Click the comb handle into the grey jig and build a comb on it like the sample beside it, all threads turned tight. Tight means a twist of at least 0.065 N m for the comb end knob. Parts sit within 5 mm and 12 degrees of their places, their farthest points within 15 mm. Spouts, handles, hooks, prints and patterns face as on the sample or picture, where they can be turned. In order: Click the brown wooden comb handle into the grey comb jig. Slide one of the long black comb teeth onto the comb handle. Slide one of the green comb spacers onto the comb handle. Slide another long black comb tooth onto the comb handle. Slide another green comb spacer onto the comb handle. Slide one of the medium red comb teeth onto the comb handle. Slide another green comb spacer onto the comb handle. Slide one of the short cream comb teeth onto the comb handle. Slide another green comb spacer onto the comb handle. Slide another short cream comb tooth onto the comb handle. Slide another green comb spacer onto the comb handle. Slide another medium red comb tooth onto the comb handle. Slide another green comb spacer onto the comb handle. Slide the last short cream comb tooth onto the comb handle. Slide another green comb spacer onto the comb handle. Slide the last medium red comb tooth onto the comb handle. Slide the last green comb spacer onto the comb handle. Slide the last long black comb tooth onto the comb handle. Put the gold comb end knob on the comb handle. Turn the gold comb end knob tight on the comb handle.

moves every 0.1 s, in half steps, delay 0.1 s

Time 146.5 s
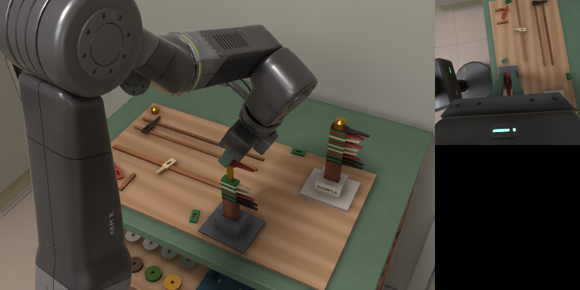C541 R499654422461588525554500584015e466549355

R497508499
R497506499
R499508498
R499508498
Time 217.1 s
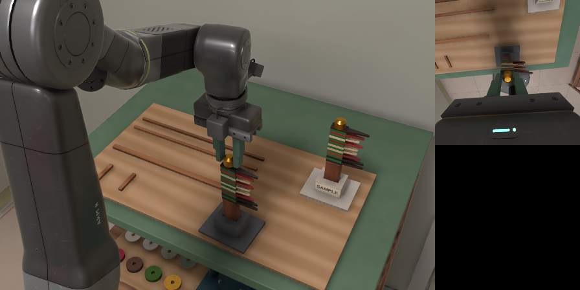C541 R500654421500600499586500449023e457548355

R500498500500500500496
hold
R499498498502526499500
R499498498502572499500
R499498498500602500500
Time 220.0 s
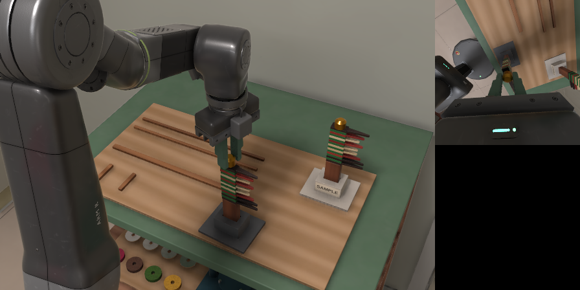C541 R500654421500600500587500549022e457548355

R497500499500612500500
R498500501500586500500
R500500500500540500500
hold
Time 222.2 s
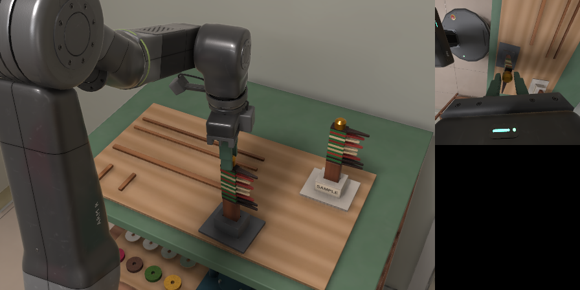C541 R500654421500600500504500600028e457548355

R499498498500390500500
R499498498500390500500
R499500498500388500500
R499500498500388500500
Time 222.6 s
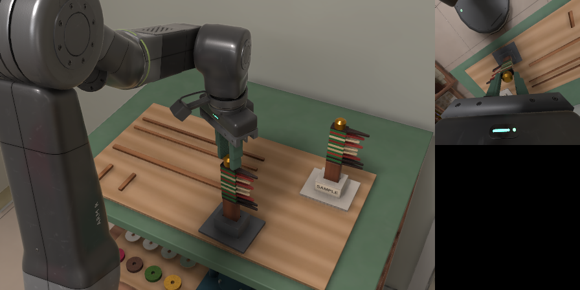C541 R500654421500600500428500569028e457548355

R500500500500390500500
R500498500500390500500
R499498498500388500500
R499500498500388500500
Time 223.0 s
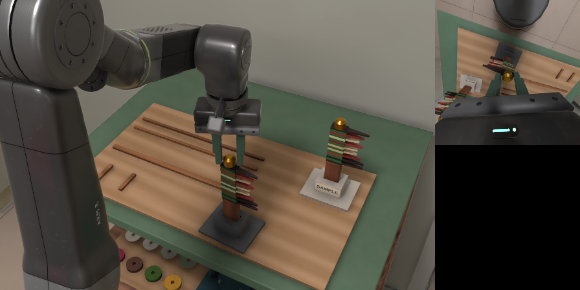C541 R500654421500600500400500491028e457548355

R499500498500390500500
R499498498500390500500
R499498498500388500500
R499500498500388500500
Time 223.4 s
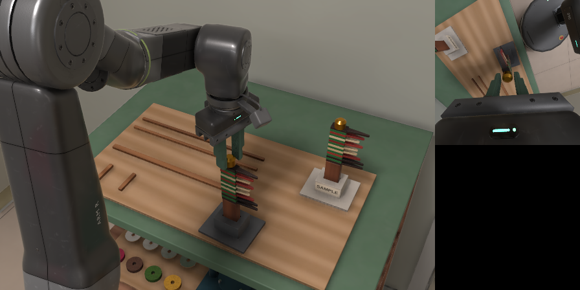C541 R500654421500600500441500419028e457548355

R500500500500388500500
R500500500500390500500
R499498498500390500500
R499498498500388500500
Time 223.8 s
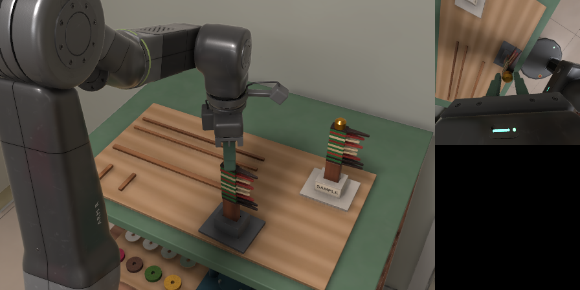C541 R500655421500600499522499402028e457548355

R499498498500388500500
R497500499501396502496
R497500499501436502500
hold
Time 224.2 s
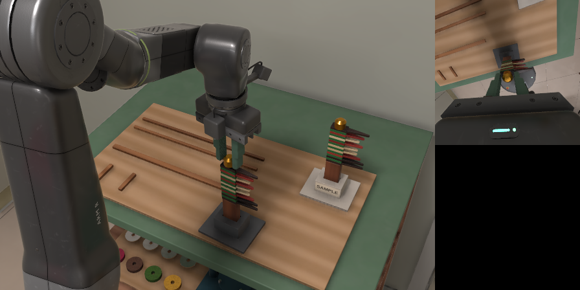C541 R500654421500600499584500446028e457548355

R500498500502498499500
R500498500502500499496
R499500498
R499500498500500500496
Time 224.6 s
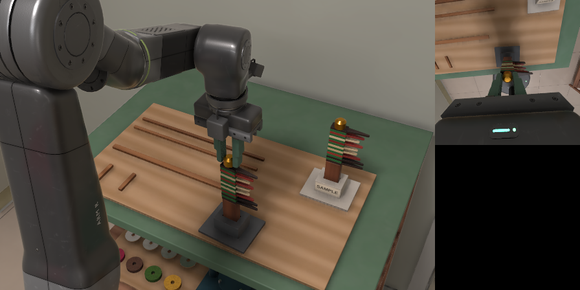C541 R500654421500600500586500449022e457548355

hold
R499500498500508500500
R499500498500548500500
R499500498500590500500
R499500498500606500500
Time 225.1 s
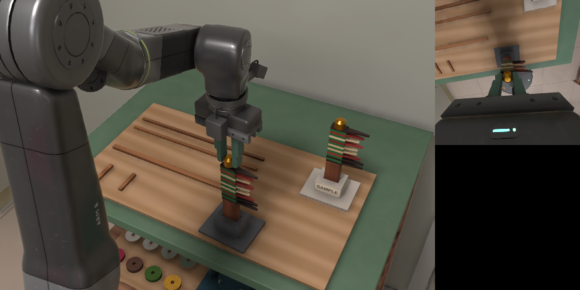C541 R500654421500600500571500429022e457548355

R497500499498610501500
R497500499498612501500
R499500498500612500500
R499500498500610500500
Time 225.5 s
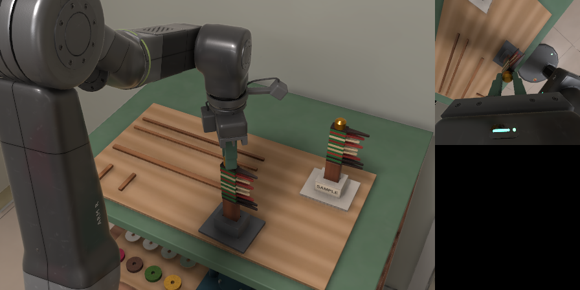C541 R500654421500600500494500400022e457548355

R499500498500610500500
R497500499500612500500
R497500499500612500500
R499500498500610500500
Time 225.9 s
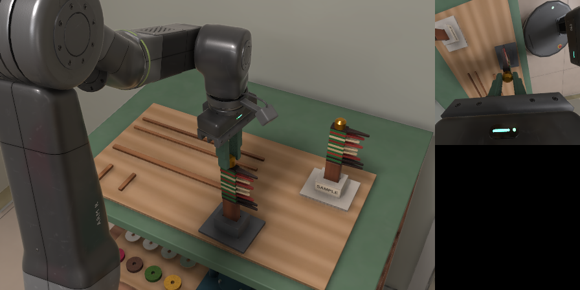C541 R500654421500600500421500439022e457548355

R499500498500610500500
R500500500500612500500
R498500501500612500500
R499500498500612500500
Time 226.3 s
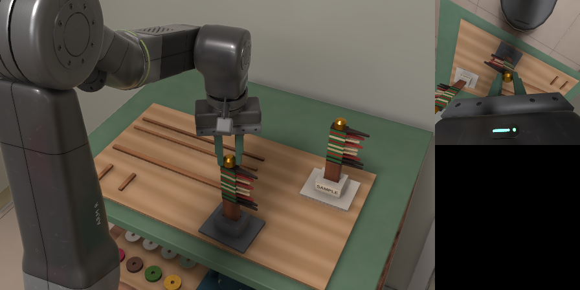C541 R500654421500600500402500519022e457548355

R499500498500610500500
R500500500500610500500
R500500500500612500500
R499500498500612500500
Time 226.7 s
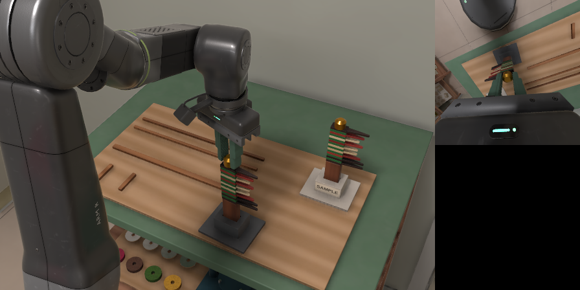C541 R500655421500600500449500586022e457548355

R499500498500610500500
R499500498500610500500
R499500498500612500500
R499500498500612500500
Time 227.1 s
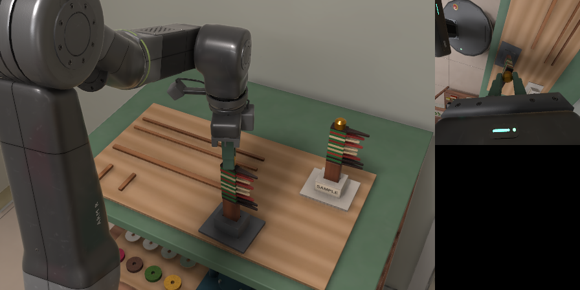C541 R500655421500600500531500595022e457548355

R499500498500612500500
R499500498500612500500
R499500498500610500500
R499500498500610500500
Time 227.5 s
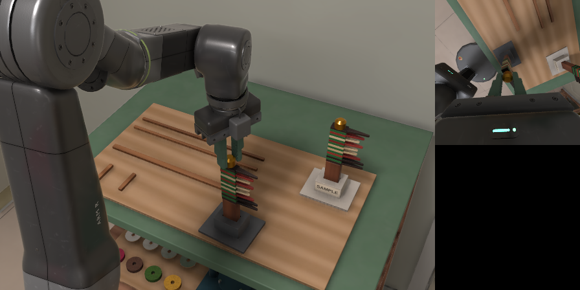C541 R500655421500600500592500539022e457548355

R499500498500604500500
R499500498500564500500
R499500498500522500500
hold
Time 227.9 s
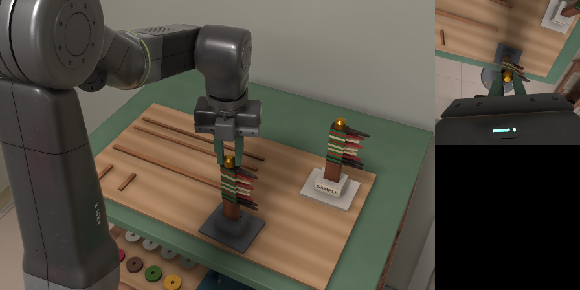C541 R500655421500600500598500480022e457548355

hold
R499500498500500500510
R499500498500500500506
hold
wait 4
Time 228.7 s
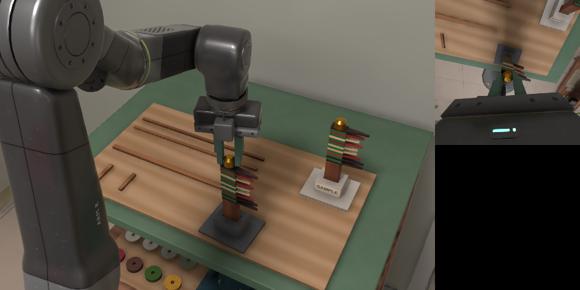C541 R500655421500600500598500480028e457548355

hold
R500500500500492500500
R500498500500452500500
R497498499500410500500
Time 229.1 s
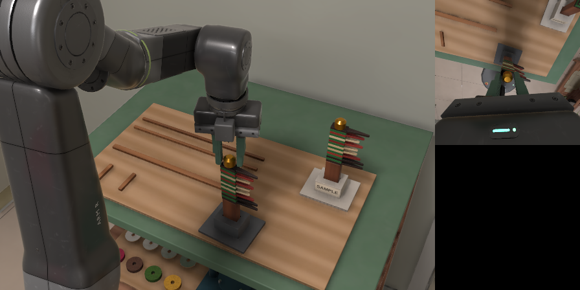C541 R500655421500600500600500495028e457548355

R497498499500392500500
R499498498500390500500
R500500500500390500500
R499500498500390500500
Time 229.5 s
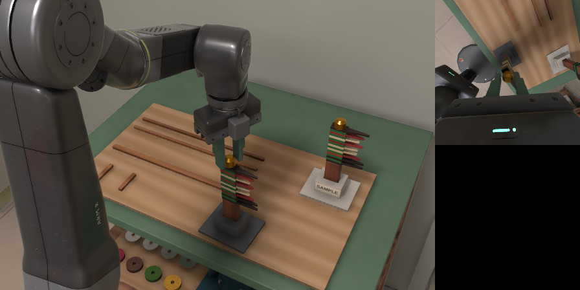C541 R500655421500600500571500571028e457548355

R499500498500388500500
R499498498500388500500
R500498500500388500500
R500498500500390500500
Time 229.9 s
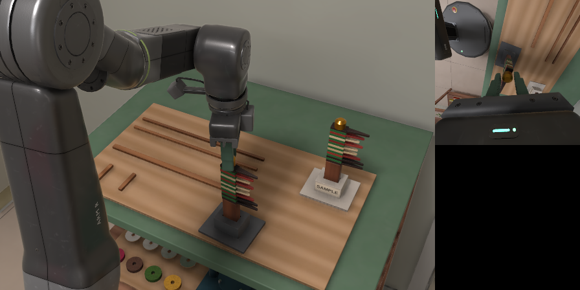C541 R500655421500600500493500600028e457548355

R499500498500390500500
R499500498500388500500
R499500498500388500500
R499498498500390500500
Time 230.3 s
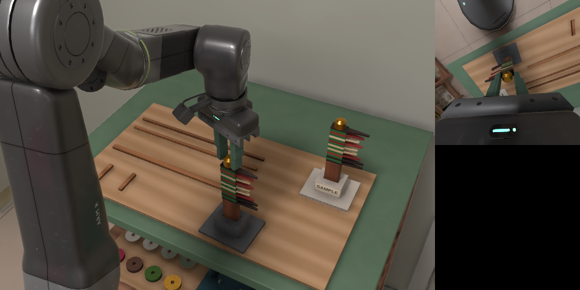C541 R500655421500600500415500552028e457548355

R499498498500390500500
R499500498500388500500
R499500498500388500500
R500500500500390500500
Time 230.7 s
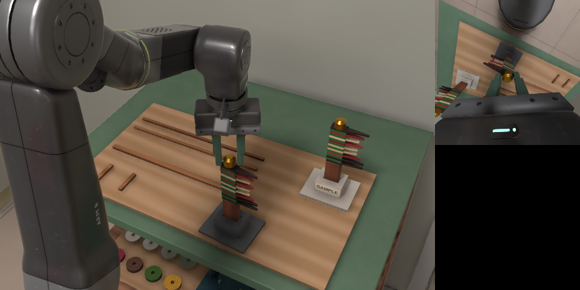C541 R500655421500600500402500480028e457548355

R500498500500390500500
R499498498500388500500
R499498498500388500500
R499500498500388500500
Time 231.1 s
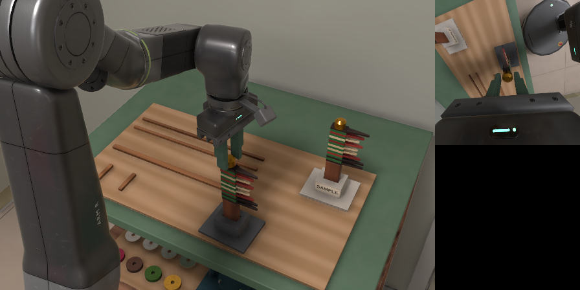C541 R500655421500600500450500413028e457548355

R499500498500390500500
R499500498500390500500
R499498498500388500500
R500498500500388500500
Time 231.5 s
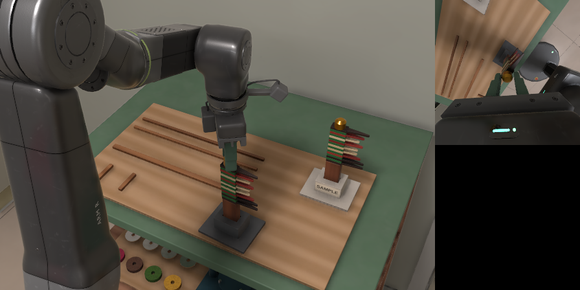C541 R500655421500600499532500405028e457548355

R500500500502390499500
R497500499502396499496
R497498499500436500500
R499498498500478500500
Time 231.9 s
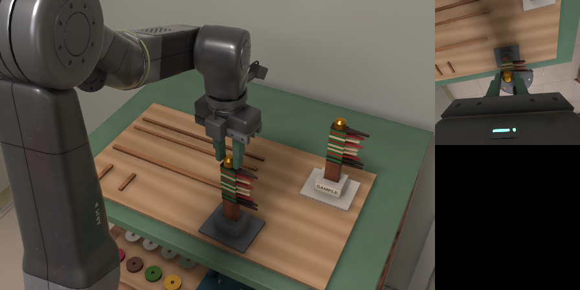C541 R500655421500600500585500448028e457548355

hold
hold
hold
hold
hold
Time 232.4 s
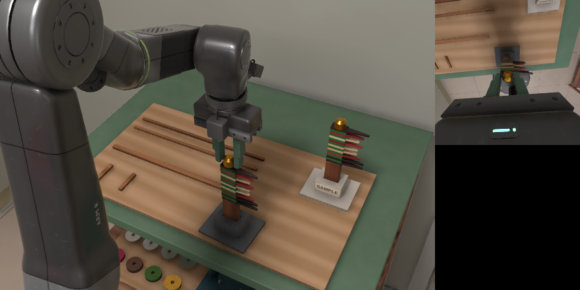C541 R500655421500600500586500449024e457548355

R499500498500500500496
hold
R500500500500508500496
R500500500500548500500
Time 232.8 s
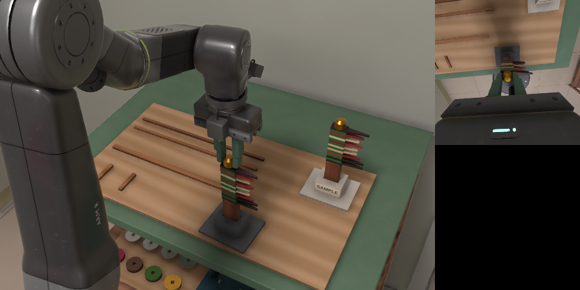C541 R500655421500600500585500447023e457548355

R499500498500590500500
R499500498500608500500
R499500498500610500500
R499500498500610500500
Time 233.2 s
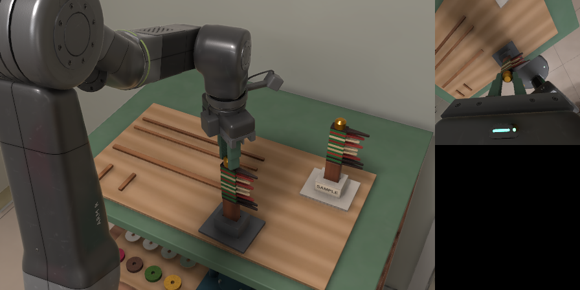C541 R500655421500600500526500403022e457548355

R499500498500610500500
R499500498500612500500
R499500498500612500500
R499500498500610500500
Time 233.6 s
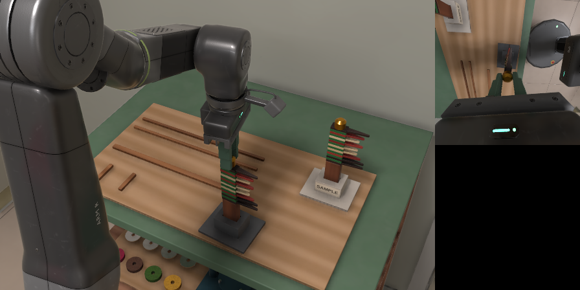C541 R500655421500600500444500417022e457548355

R499500498500610500500
R499500498500612500500
R499500498500612500500
R499500498500612500500
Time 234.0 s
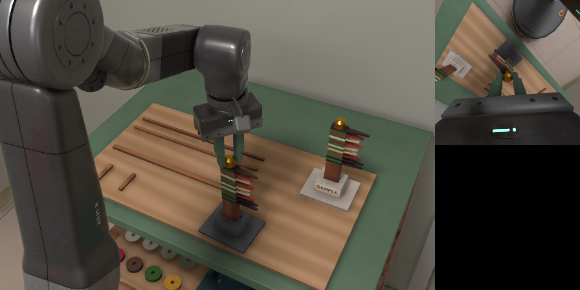C541 R500655421500600500401500487022e457548355

R499500498500612500500
R499500498500610500500
R499500498500610500500
R499500498500612500500
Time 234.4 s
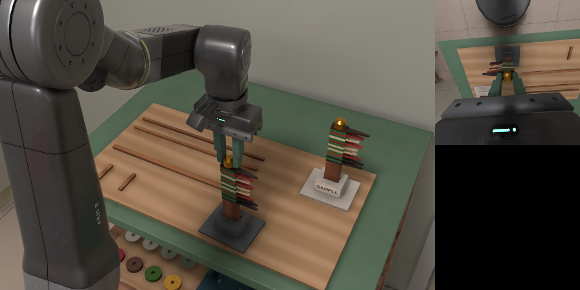C541 R500655421500600500425500566022e457548355

R499500498500612500500
R499500498500610500500
R497500499500610500500
R497500499500612500500
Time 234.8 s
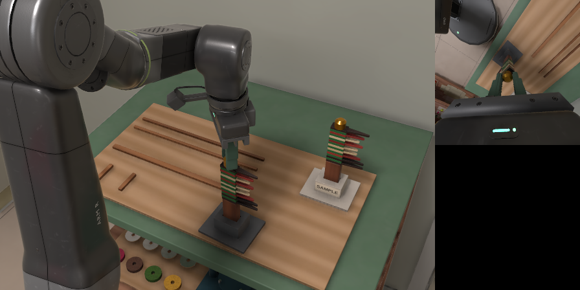C541 R500655421500600500500500600022e457548355

R499500498500612500500
R499500498500612500500
R497502499500610500500
R497502499500610500500
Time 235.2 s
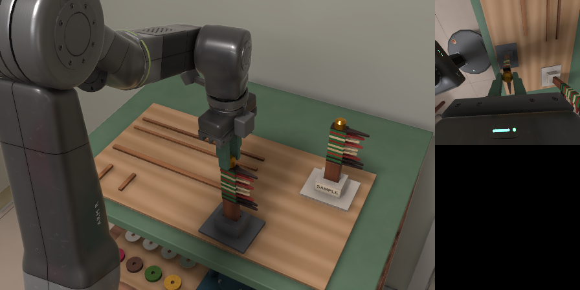C541 R500655421500600500575500566022e457548355

R499502498500612500500
R499502498500612500500
R500502500500604500500
R500502500500564500500
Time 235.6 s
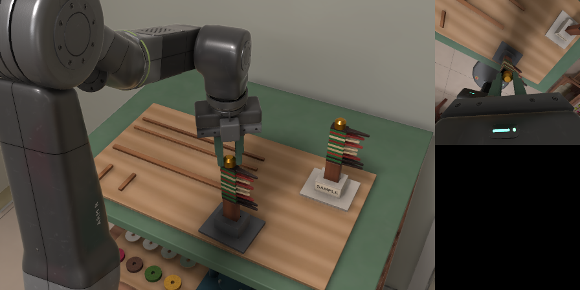C541 R500655421500600500599500489022e457548355

hold
hold
R497502499500500500500
hold
hold
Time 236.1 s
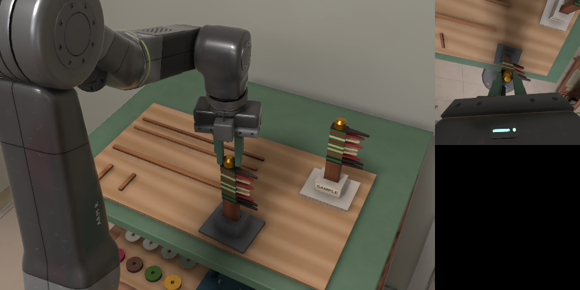C541 R500655421500600500598500479022e457548355

R499500498500500500500
hold
hold
hold
R500500500500500500510
R500500500500500500506
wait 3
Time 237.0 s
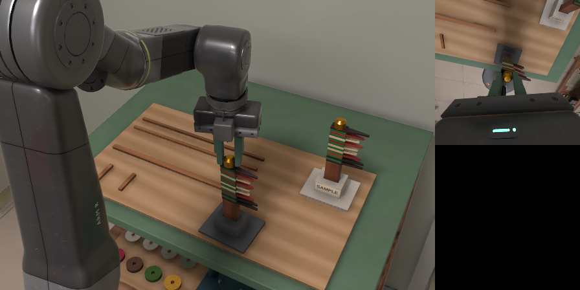C541 R500655421500600500598500479030e457548355

hold
R499498498500496500500
R499498498500460500500
R499500498500416500500
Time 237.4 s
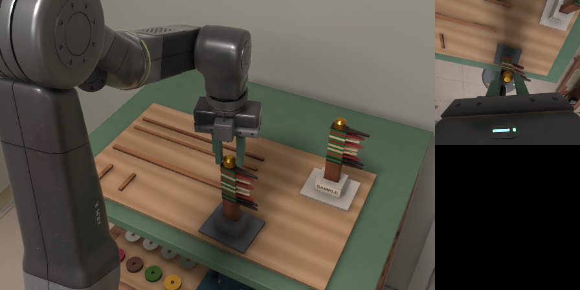C541 R500655421500600500599500484028e457548355

R497500499500394500500
R497500499500390500500
R499498498500390500500
R500498500500388500500
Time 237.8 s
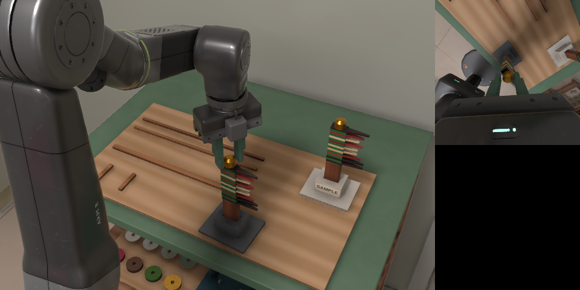C541 R500655421500600500580500559028e457548355

R500500500500388500500
R499500498500388500500
R499498498500390500500
R499498498500390500500
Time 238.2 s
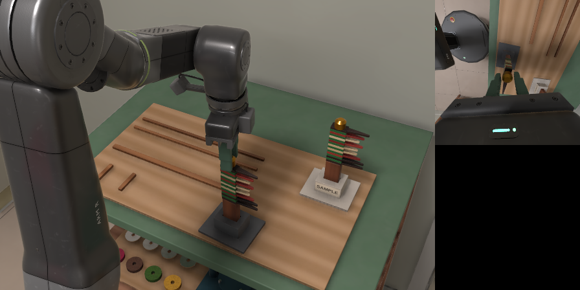C541 R500655421500600500508500600028e457548355

R499500498500388500500
R499500498500388500500
R500500500500390500500
R500498500500390500500
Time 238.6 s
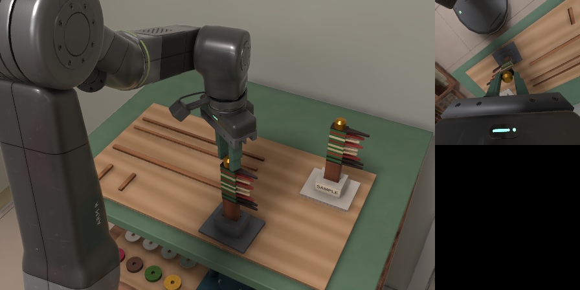C541 R500655421500600500430500572028e457548355

R499498498500388500500
R499500498500388500500
R499500498500390500500
R499498498500390500500
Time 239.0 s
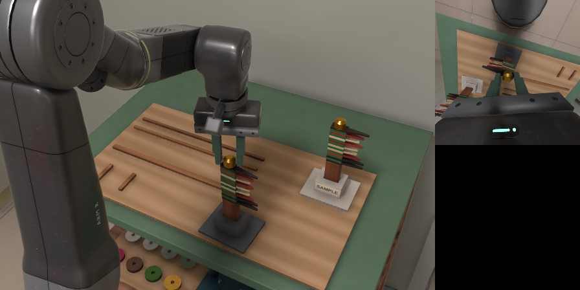C541 R500655421500600500400500495028e457548355

R499498498500388500500
R499500498500388500500
R500500500500388500500
R500498500500390500500
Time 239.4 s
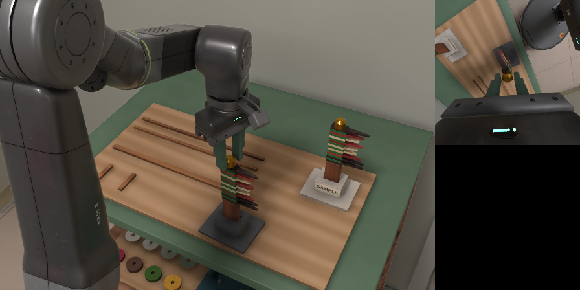C541 R500655421499600500438499422028e457548355

R499498498500390500500
R499500498502388499500
R499500498502388499500
R499498498500390500500
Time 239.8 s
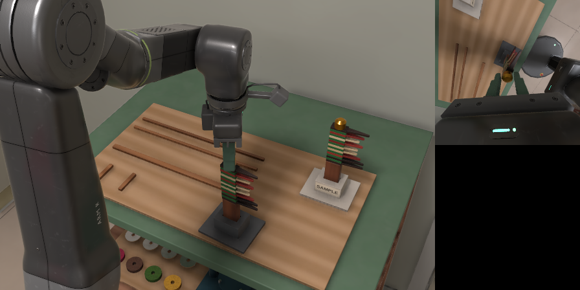C541 R500655421500600500518500402028e457548355

R499498498500390500500
R500500500500392500496
R499500498500426500500
R499500498500470500500
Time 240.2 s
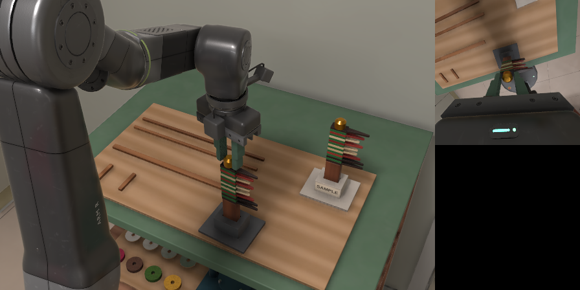C541 R500655421500600499585500447028e457548355

hold
hold
R497498499500502500496
hold
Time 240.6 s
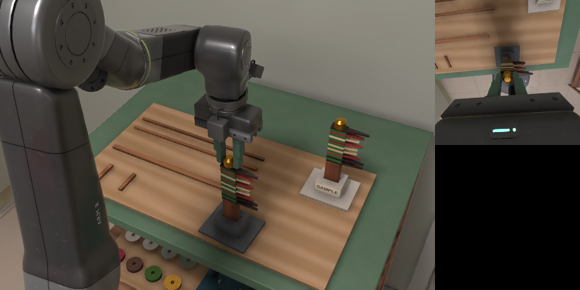C541 R500655421500600500586500449022e457548355

R499498498500500500496
hold
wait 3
R499498498500546500500
R499498498500592500500
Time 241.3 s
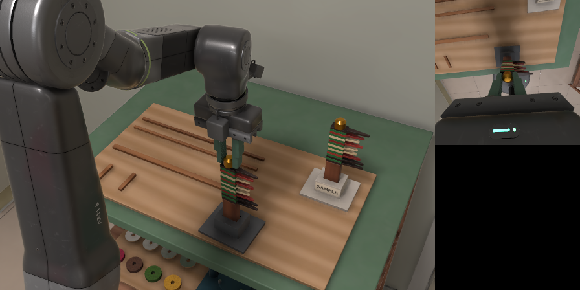C541 R500655421500600499578500438022e457548355

R499498498500608500500
R499498498500610500500
R499498498500610500500
R499500498500608500500
